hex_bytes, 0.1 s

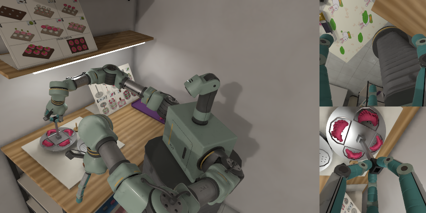R -466 703 850, -31 92 24, -72 -39 57, 15, tips 0 -10 147, 16 8 149, -16 9 149. L -130 616 432, 0 100 0, -44 0 90, 142, tips 0 82 147, 71 -41 147, -71 -41 147. Base. Camera 1721, 7 55 83, 99 -13 0

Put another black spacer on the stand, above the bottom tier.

8017E683B800800800FFA800800800800800800800800800800800800800800800000800800800800800800800800800800800800
